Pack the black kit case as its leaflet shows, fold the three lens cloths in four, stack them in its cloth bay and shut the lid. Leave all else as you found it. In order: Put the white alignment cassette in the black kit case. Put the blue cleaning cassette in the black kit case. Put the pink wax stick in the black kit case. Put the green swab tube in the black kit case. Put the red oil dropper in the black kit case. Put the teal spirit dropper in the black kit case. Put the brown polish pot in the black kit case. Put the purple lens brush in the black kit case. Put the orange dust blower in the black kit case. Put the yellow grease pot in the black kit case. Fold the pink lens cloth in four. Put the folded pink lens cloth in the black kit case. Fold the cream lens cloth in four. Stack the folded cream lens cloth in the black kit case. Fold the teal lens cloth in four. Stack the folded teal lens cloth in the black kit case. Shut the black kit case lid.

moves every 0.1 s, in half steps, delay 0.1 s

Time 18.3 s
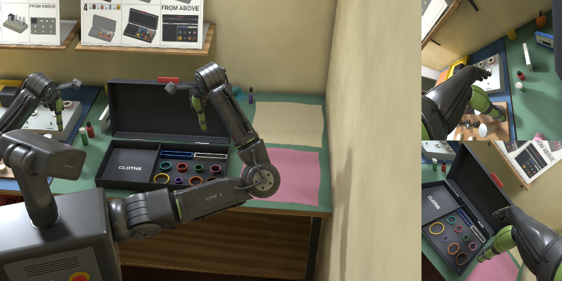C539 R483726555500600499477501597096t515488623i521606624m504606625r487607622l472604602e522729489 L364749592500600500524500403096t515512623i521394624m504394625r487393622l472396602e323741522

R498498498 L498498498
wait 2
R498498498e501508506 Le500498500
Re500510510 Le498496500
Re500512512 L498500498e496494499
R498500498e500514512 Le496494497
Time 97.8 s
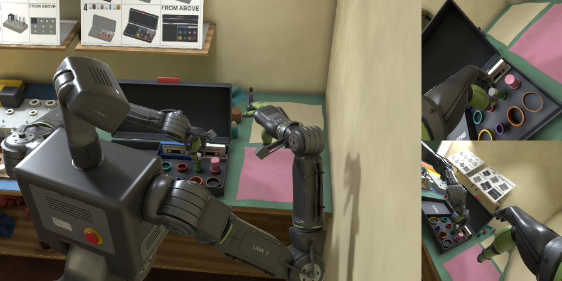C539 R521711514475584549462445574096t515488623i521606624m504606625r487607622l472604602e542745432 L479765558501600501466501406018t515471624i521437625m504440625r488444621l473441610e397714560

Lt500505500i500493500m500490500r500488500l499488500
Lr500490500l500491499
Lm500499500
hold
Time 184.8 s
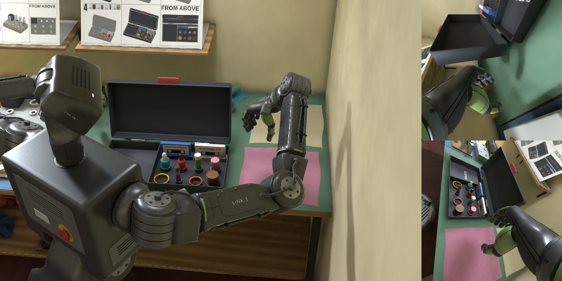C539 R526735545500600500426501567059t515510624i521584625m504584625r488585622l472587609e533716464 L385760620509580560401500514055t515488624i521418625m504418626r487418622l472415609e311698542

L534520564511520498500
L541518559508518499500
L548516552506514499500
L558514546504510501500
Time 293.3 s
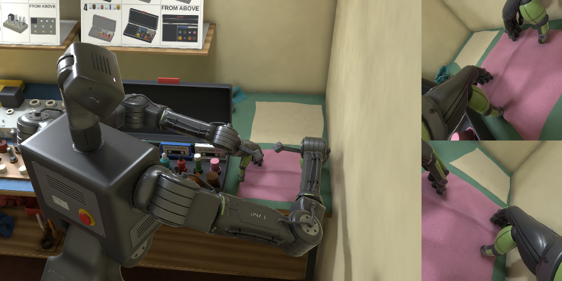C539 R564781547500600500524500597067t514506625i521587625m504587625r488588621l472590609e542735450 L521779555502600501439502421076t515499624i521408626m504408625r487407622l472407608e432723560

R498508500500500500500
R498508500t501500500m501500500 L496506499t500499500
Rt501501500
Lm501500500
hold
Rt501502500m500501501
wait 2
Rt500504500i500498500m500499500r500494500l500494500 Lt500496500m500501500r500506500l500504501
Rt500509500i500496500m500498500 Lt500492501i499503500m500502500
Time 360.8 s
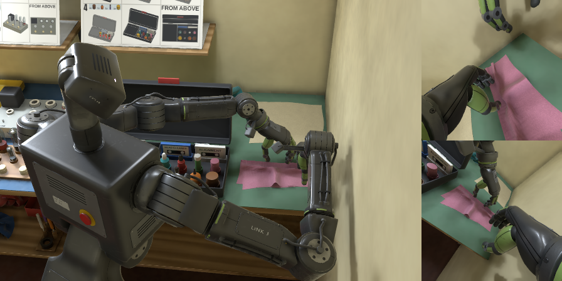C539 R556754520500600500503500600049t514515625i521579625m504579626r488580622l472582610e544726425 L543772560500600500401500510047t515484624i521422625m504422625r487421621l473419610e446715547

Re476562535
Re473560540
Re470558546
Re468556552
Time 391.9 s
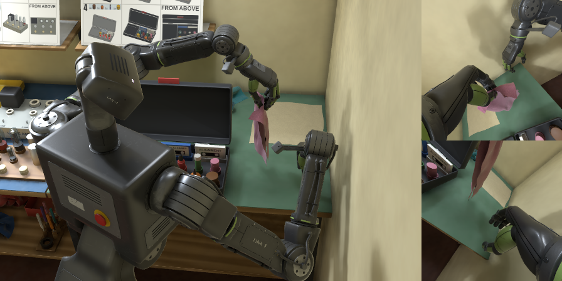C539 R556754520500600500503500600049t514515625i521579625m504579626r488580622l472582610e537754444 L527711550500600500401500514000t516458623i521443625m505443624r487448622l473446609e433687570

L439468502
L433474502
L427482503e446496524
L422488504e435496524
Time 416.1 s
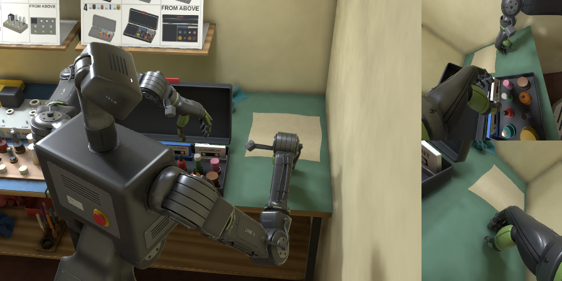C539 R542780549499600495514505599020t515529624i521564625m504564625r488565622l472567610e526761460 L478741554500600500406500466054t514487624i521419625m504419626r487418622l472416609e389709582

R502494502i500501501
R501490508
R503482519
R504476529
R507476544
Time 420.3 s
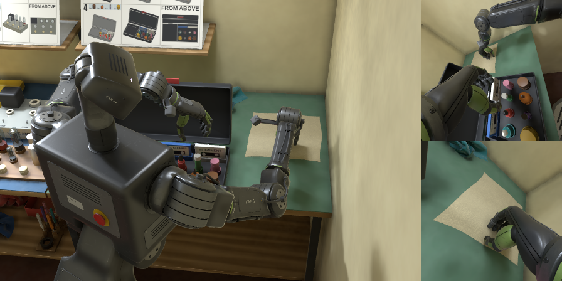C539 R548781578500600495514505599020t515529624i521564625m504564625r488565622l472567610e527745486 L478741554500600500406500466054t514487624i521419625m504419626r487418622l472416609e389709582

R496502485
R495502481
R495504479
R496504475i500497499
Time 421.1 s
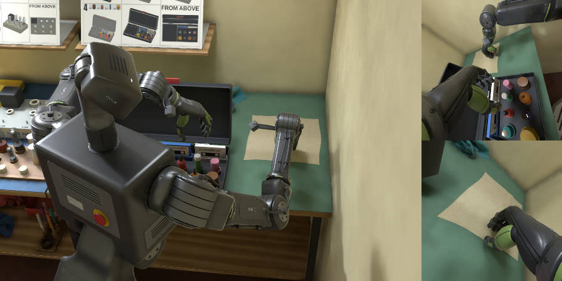C539 R546780571500600496514504599021t515529624i521565626m504564625r488565622l472567610e528750479 L478741554500600500406500466054t514487624i521419625m504419626r487418622l472416609e389709582

R493502468
R493502470
R495502471
R495502471
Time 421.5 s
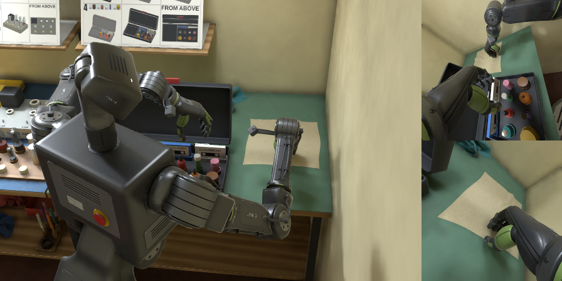C539 R545780565500600496514504599020t515529624i521562625m504565626r488565622l472567610e528753474 L478741554500600500406500466054t514487624i521419625m504419626r487418622l472416609e389709582

R493502470i500501500
R493502470i500502500
R495502471m500498499
R494502473m500497499
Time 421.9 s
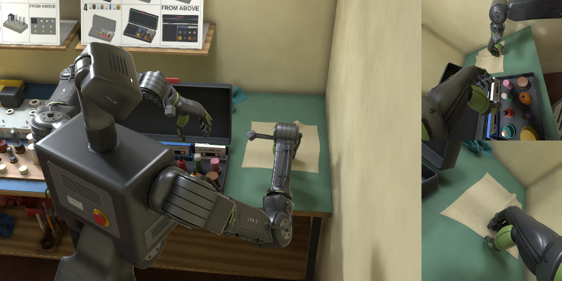C539 R544780560500600496514504599020t515529624i521563625m504566626r488565622l472567610e529755469 L478741554500600500406500466054t514487624i521419625m504419626r487418622l472416609e389709582

R494502473
R496502477
R495502479i500499500m500500501
R497502483i500498500
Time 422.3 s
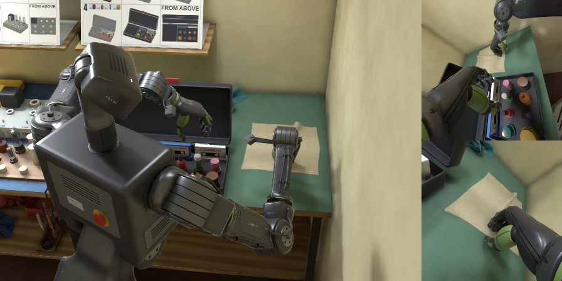C539 R543780556500600496514504599020t515529624i521566625m504563625r488565622l472567610e529757465 L478741554500600500406500466054t514487624i521419625m504419626r487418622l472416609e389709582

R496502485i500497500m500501500
hold
Ri500495500
hold
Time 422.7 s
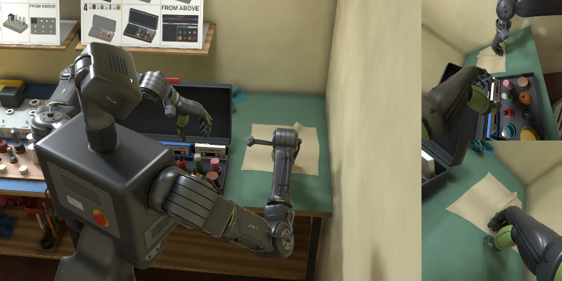C539 R542780554500600496514504599021t515529624i521567626m504564625r488565622l472567610e529757463 L478741554500600500406500466054t514487624i521419625m504419626r487418622l472416609e389709582

Ri499494499
Rt500499500m500501500r500501500 L500498498
R501500494 L506500499500496500500
R503496494t500497500i500498498m500503500r500503500l500502500 L516502499500492500500
R507486495500500500500i500500499 L533506499500486500500
R509476497502502498500t500496500i500506500m500504500r500504500l500505500 L546510501500480500500
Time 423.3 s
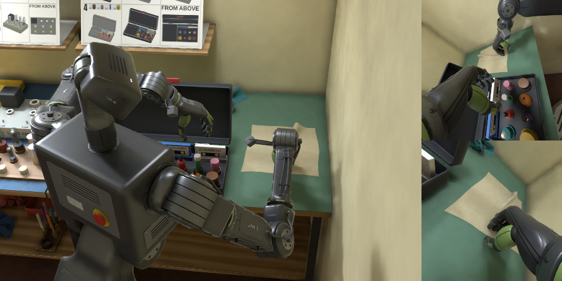C539 R543780553499600495514505599021t515528624i520562625m504565625r488566622l472568610e529757463 L480742554500600500407500463054t514487624i521419625m504419626r487418622l472416609e391709582

R515472496504502499500i500507501m500503500 L560512503500472500500
R521474497504502501500t500496500i501508500m500504500r500504500l500505500 L568514503502468500500
R529480496502504500500t500496500i501505500m500504500r500503500 L572520505502468500500
R537486496502504498500t500495500i500505500m500504500r500504500l500504500 L572526507502470498500
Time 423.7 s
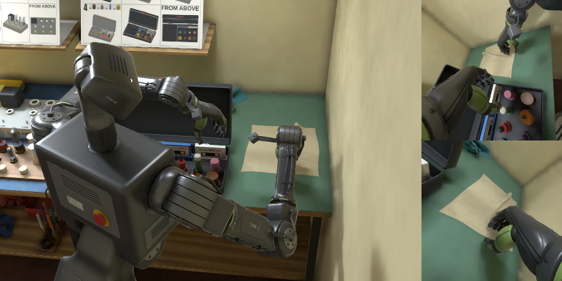C539 R546775553499600497515503599030t515524624i521569625m504570625r488570622l472573610e531756463 L492745555500600500416500446054t514487624i521419625m504419626r487418622l472416609e406711580

R541490496502504498500m500503500r500503500 L567538509500470498500
R543494499502506500500t500496500i500504500m500504500r500504500l501504500 L563546512500470498500
R541494498502506500500 L559554513502474498500e557520471
R539496498t500497500i500503500m500503500r500503500l500503500 L554558515502476498500
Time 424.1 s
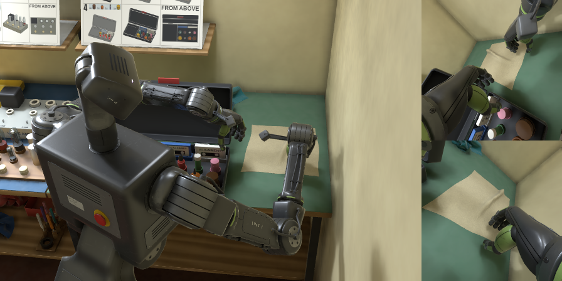C539 R555774552500600498519502598040t515519624i521574625m504574625r488575622l472577610e534753463 L507753557500600500430500429054t514487624i521419625m504419626r487418622l472416609e422715575

R533502499500504498500 L544556513502482498500
R524508500 L531554509502488498500
R516514501 L517550507
R510518500 L507548505500498498500
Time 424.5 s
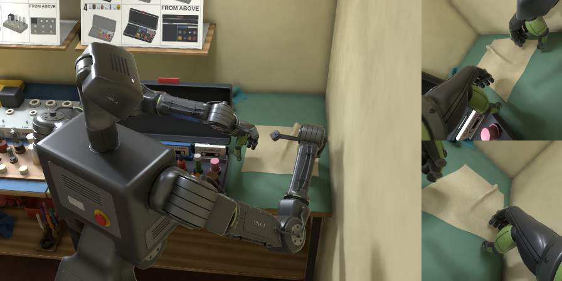C539 R563775552500600499521501598045t515517624i521577625m504577625r488577622l472580610e535752463 L518765560500600501441501420054t514487624i521419625m504419626r487418622l472416609e431720569

R506518501 L503544505
R504516501 L504538503
R502510500 L502526502
R502506500 L500514502
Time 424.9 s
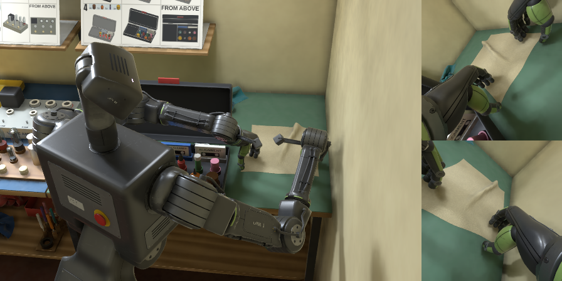C539 R565779553500600499521501598046t515517624i521577625m504577625r488578622l472580610e535752463 L520775561501600501441501419054t514487624i521419625m504419626r487418622l472416609e432725566

L498506500e502496500
hold
hold
hold
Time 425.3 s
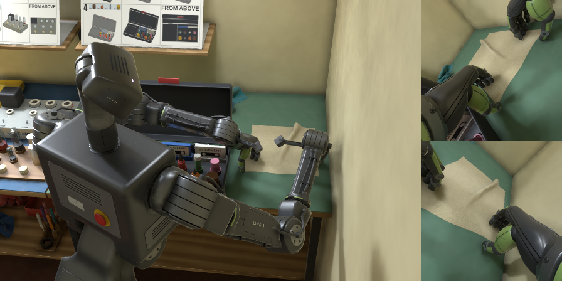C539 R566780553500600499521501598046t515517624i521577625m504577625r488578622l472580610e535752463 L520778561501600501441502419054t514487624i521419625m504419626r487418622l472416609e432725566

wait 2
R496498499 L494496501
R496498501
hold
R496496499
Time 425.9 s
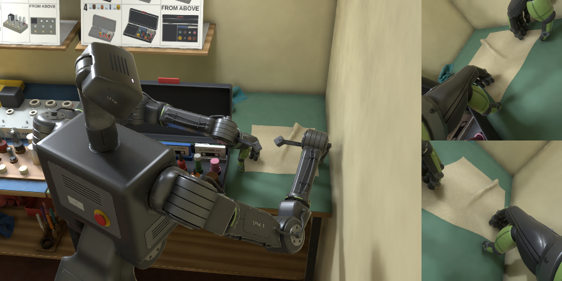C539 R565780553500600499521501598046t515517624i521577625m504577625r488578622l472580610e535752463 L519777562501600501441502419054t514487624i521419625m504419626r487418622l472416609e431725566

hold
hold
R498498500502500500500 L499500496
R498502500 L501506492
L501508492
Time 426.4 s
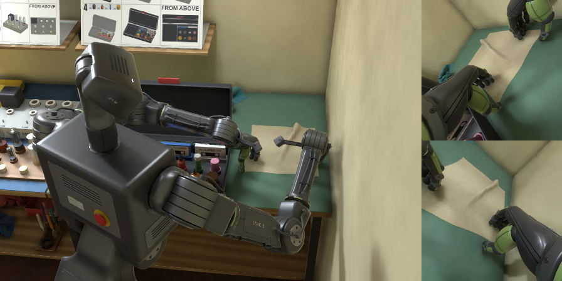C539 R565780553500600500521500598046t515517624i521577625m504577625r488578622l472580610e535752463 L520778561501600501441502419054t514487624i521419625m504419626r487418622l472416609e431725566

R498502500 L501508496
R498502500502500498500 L498508498
R496502499
R496504497 Lt501500500
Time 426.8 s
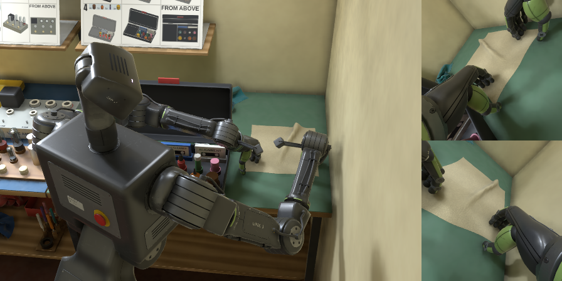C539 R565781553501600501521499598046t514516624i521577625m504577625r488578622l472580610e535753462 L520779560501600502441502419053t514487624i521419625m504419625r487418622l472416609e432726565

R498504500
Rt501500500
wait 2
R498502500t501502500r500499500l500499500 L498504500t501498500i499501500r500506500l500506500
R498502500498500502500t501506500i500497500m500499500 Lt501493500i499503500m500502500
R498502502t501509500i500496500m500498500r500498500l500498500 L498502502t501490500i500505500
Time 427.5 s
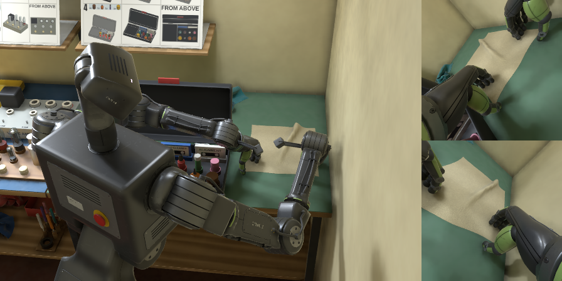C539 R565781553500600500521500598046t515516624i521577625m504577625r488577622l472579610e535753462 L520779560501600502441502419053t514487624i521419625m504419625r487421622l472419609e432726565

R497502504t501511499i500495500m500497500r500495500l500495500 L499502504t501487499i500506500m500503500
Rt500507499m500497500r500494500l500494500 L499502504t501491500i500504500m500503500r500502500l500502500
R498502502t500509498i500494499m500496499r500494500l500494500 L499502504t501489498i500505499m500505499r500503500l500503500
R498502502t500506499i500493499m500496500r500496500l500496500 Lt500495500m500504500r500505500l500505500
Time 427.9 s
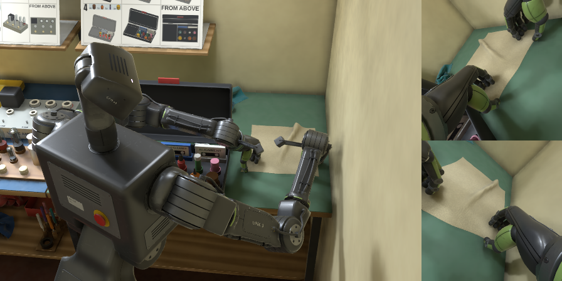C539 R566781554500600500521500598032t516526623i521574625m504574625r488572622l472574610e535752463 L521779561501600501441502419040t515478624i521424625m504422625r487425622l472423609e433726565

Rt500505499r500497500l500497500 L499500504t500504500i500500501r500499500l500499500
R496500499t500503500m500497500r500497500l500497500 Lt500504501i500498501m500499501r500502500l500502500
R498502502t500502500i500496500r500497500 L500502502t500498500i500501500m500501500r500502500l500502500
Rt500503500i500497500m500496500l501497500 L499502504t500491499i500503500m500501500
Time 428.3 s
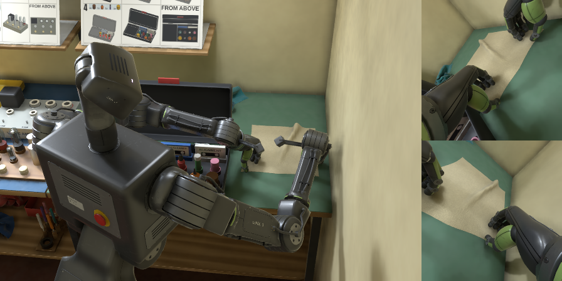C539 R566781554500600500521500598022t516532622i521568624m504571625r488568622l472570610e535752464 L521779561501600501441502419037t515479624i521427625m504425625r487427622l472425609e433726565

R498502502t500502500r500497500 L499502504t501488498i500505499m500502499
R498502502t500503500i500497500m500496500l500497500 L499502504t501488498m500502500r500501500l500502500
R498502502r500497500l500497500 L499500504t500492498i500504499m500503499r500502500l500503500
R498502502t500503500i500498500m500497500 L500500502i500504500m500503500r500503500
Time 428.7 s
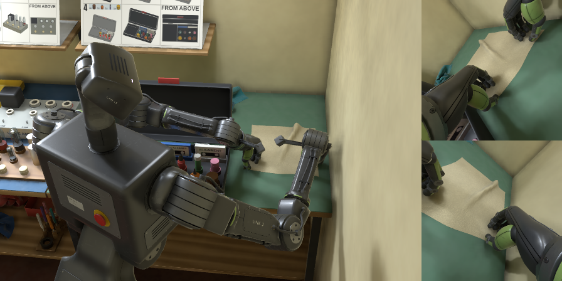C539 R566781555500600500521500598016t516535622i521564624m504568624r488564622l472567610e535752464 L522779562501600501441502419023t516467622i521431624m504427624r487430622l472428609e433726565

Rt500501500i500498500m500497500r500497500l500498500 L500500502t500497500r500503500l501502500
R498502500t500499500i500499500l500498500 Li500503500m500502500l501502500
Rt500498501i500500501r500498500l500498500 L498502500t500498500m500502500r500502500l500502500
Rt499497501i500501501 Lt500500501r500502500l500503500
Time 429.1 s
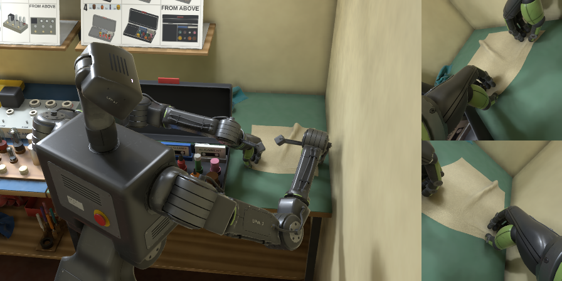C539 R566781556500600500521500598014t516535623i521562624m504566624r488561622l472564610e535751465 L522779563501600502441502419017t516464622i521434625m504430624r487433622l473431609e433726565

Rt499497501m500499501r500499500l500499500 L496502499500500500500t500503501i500501500r500503500
Rm500499501r500498500l500498500 Lt500504501l500502500
Lt500504501r500502500l500502500
R496502499 Li500500501m500500501
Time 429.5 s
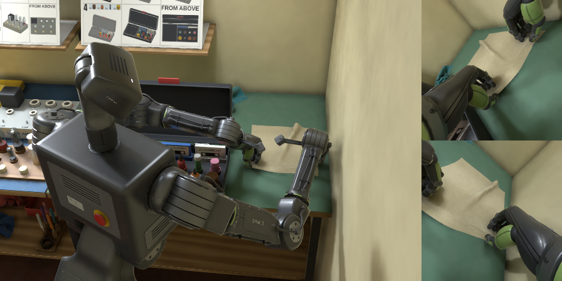C539 R566781556500600500521500598015t515534623i521562625m504564625r488560622l472562610e535751465 L522779563502600502441502419018t516466623i521434625m504431624r487436622l472434609e433726565

Rt500498501 Lt499503501
hold
R496502497500500500500t500498501 L496502499502500500500i500499500l500499500
R498502500502500498500t500497501r500503500l500503500 L498502500502500498500t500504501i500501500m500501500r500497500l500497500
Rt500496501r500505500l500505500 L498502502502500498500m500503500
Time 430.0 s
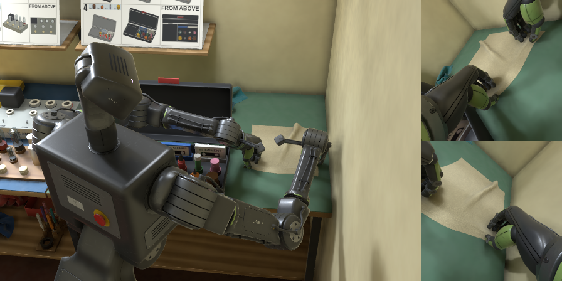C539 R566781556500600500521500598015t515533624i521563625m504564625r488559622l472561610e535751465 L522779563502600503441503419020t515468624i521434625m504431625r487437622l472435609e433726565

R498502502502500500500t500498500m500499500 L498502502t500503501i500501500m500501500r500499500l500499500
Rt499497501 L500502502t500499500i500501500r500504500l500504500
R498502502t499499501i500499500m500499500r500499500l500499500 L500502502502498498500t500494499i500503500m500501500
R498502502t500502500r500494500l500494500 L499502504t501491498i500505499m500502499
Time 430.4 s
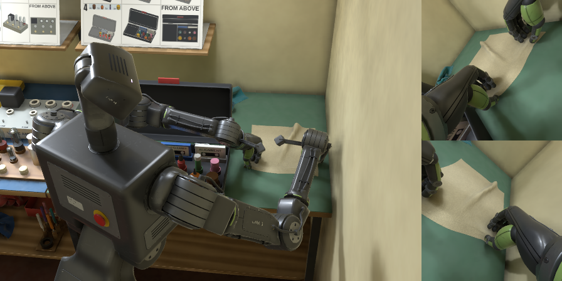C539 R566781556500600502521498598016t515532624i521563625m504563625r488564622l472566610e534752465 L523779563502600503441504419021t515470624i521436625m504433625r487437622l472435609e433726565

R498502502t500507498i500496499m500498499 Lt501489497i500505498m500503499
Rt501510497i500495499m500497499r500495500l500495499 L499502504i500503499r500502500l500502500
R497502504502500498500t501511497i500495499 L499500504t500495499i500502500m500502500
R497500504t501507498 L500498502t500498500
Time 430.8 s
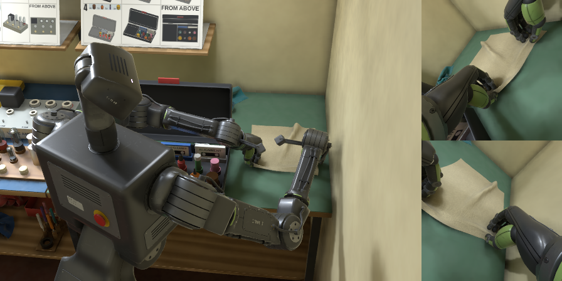C539 R566781556500600502521498598008t516537623i521559624m504561624r488558622l472559609e534752465 L523779564503600504442505419006t516460622i521441624m504436624r487440622l472438609e433726565

R497498504t500506498i500498499m500498499 L500498502t500498500i500501500
Rt500504499i500498499m500498500r500499500l500499500 L500500502t500497499i500501500m500501500r500501500l500501500
R498498502 Li500501500m500501500r500502500l500502500
Lm500501500
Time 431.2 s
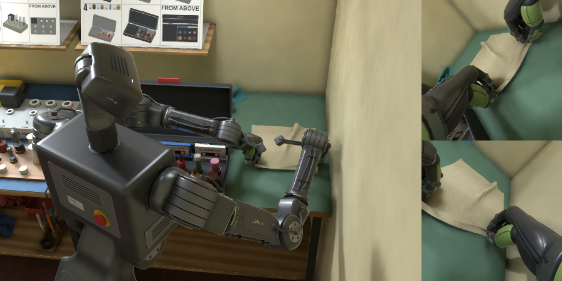C539 R566781557501600502521497598000t516543621i521557624m504558624r488557622l472558609e534752465 L523779565503600504442505419003t516458622i521443624m504438624r487441622l472439609e433726565

Ri500498500r500499500 Lt500497499i500501500
Rt500501500l500499500 Lm500501500
Rt500502500 Lt500496499
Rt501509497i500494498m500497499r500499500 Lt501489496i500505498m500503499
R498500500t501513495i500492497m501496499l501499500 L498500500t501487495i499506498m500503499r500501500l500501500
Rr500499500 Lm500503499
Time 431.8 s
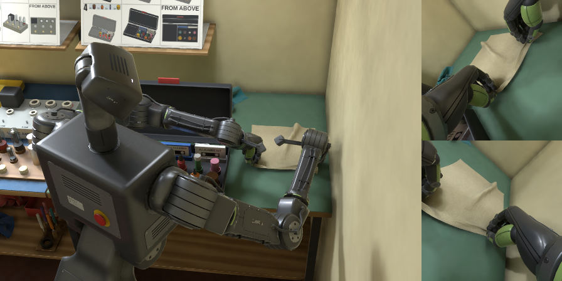C539 R566781557501600503521497598000t516543622i521557624m504557624r488555622l472557609e534752465 L523779565503600504442505419001t516457622i521444624m504439624r487442622l472440609e433726565

Rt501513494i499491497m500497499r500499500l500499500 Li499507498
Rr500498500l500499500 Lt502488495m500502500r500501500l500501500
Li500508497
Lm500502500r500501500l500501500
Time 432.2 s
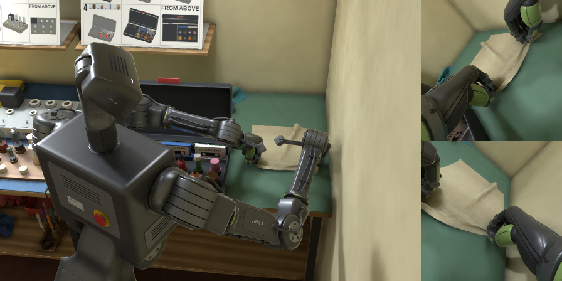C539 R566781557501600503521497598000t515544622i521557624m504555624r488553622l472556609e534752465 L524779565503600504442505419000t515456621i520443624m504442623r487444622l472442609e433726564

Rt502513495i500490497l500499500 L498502502t502487495i500509497r500501500
R498500502 L500500502l500501500
Lr500501500
Rm501497499r500499500 Lm500502500r500501500l500501500
Rt502514494l500499500 Li499510497
Ri499490496 Lt502487495r500501500l500501500
Lt502486494r500501500
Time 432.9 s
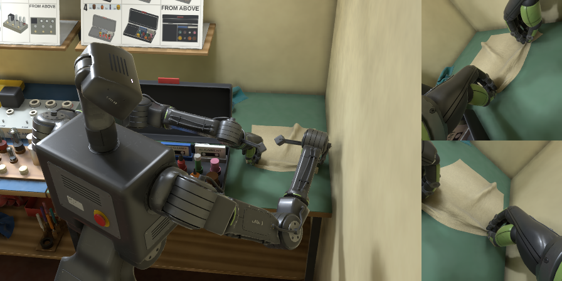C539 R566781557501600503521497598000t515545622i522556625m505555624r488552622l472554609e534752466 L524779565503600504442505419000t515456622i521444625m504444624r487446622l472444609e434726564

Lm500502499l500501500
R496498501 L496498501t502485494i500511496r500501500l501501500
R496492501 L496492501
R496486501 L498486502r500501500
R498478500 L498480500r500501500l500501500
R498474500 L498474500m501502499r500501500
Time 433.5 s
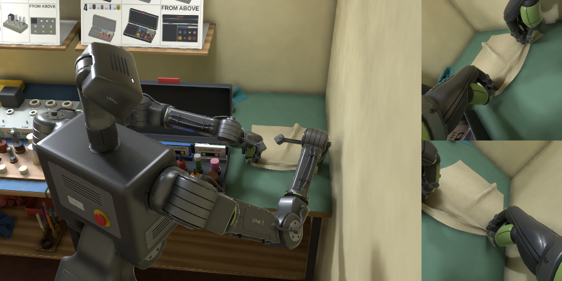C539 R566780558501600502521497598000t515545622i522556625m505555624r488552622l472554609e534751466 L524778565503600504442505419000t514450620i522446625m504445623r487447622l473445609e433726565

R498470500 L498470502
R498466502 L497468504t501508504i499501501m500499502r500503500l500502500
R498474502 L498476502t501506504i499503501m500501502r500505500l500505500
Li499505500m500502501r500501500l500501500
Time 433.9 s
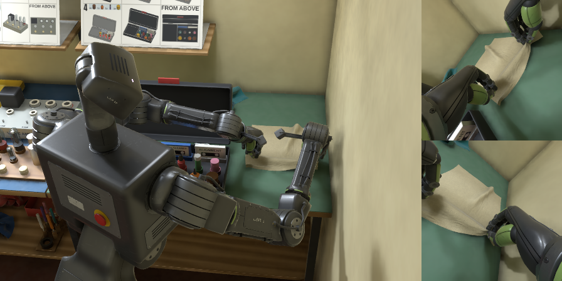C539 R566774558501600503521497598000t515545622i522556625m505555624r488552622l472554609e536750467 L524773566503600504442505419000t514451621i522445625m504444624r487448622l473446609e433723566

Lt501502501m500505500
Lt501500500m500501500
Lt502496499i500505499
Lm500500499
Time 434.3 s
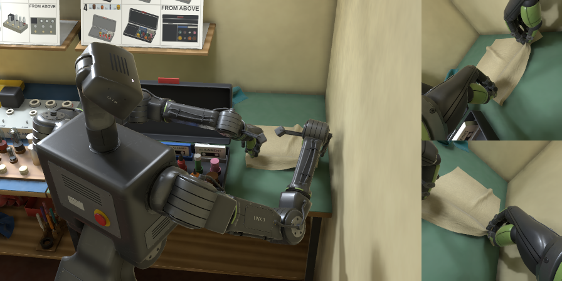C539 R566773558501600503521497598000t515545622i522556625m505555624r488552622l472554609e536749467 L524771566503600504442505419000t514457624i521447626m504447625r487449622l473447609e434723566

hold
hold
Li499504498
hold
L496498499t501501499i499499499m500499500r500497500l500497500
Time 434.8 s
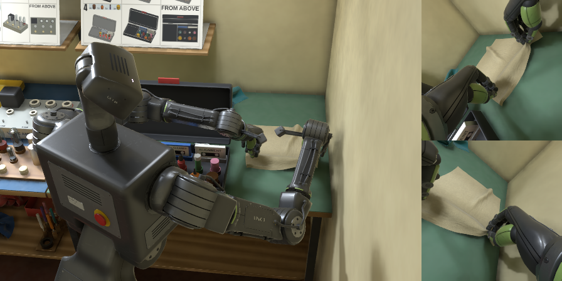C539 R566773558501600502521497598000t515545622i522556625m505555624r488552622l472554609e536749467 L524771566503600504442505419000t514456624i522448626m504446625r487449622l473447609e434723566

L494498497498500502500t501510500i500490501m500493500r500490500l500494500
L495498495t501516500i500488500m500489500r500484501l500487500
L495500493498500502500t501512501i500491500m500492501r500490500l499491500
L495502493t500515500i500487499m500487500r500487500l500486500
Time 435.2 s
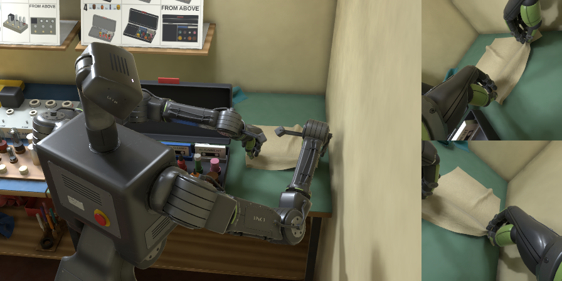C539 R566773558501600502521497598000t515545622i522556625m505555624r488552622l472554609e536749467 L523771565502600503442504419008t515464624i521440626m504440625r487440622l472441609e434723566

L495502493t500508500i500493499m500493500r500494499l500491500
L495502493t500512500i500488500m500488500r500490500l500488500
L497506493t500506500i500494500m500494500l500493500
L497508495t500508500i500492500m500492500r500492500l500492500
